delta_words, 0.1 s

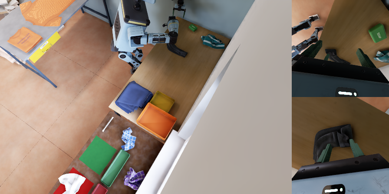R 238 1646 1466, 1 97 -22, -7 22 97, 58. L 331 1545 1679, -5 97 -24, 98 0 -22, 110. Base. Camera 1725, -3 92 39, 100 3 0

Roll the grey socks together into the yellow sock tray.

R down 9 away 7 tipnear 8 tipright 1 L right 0 B500500500
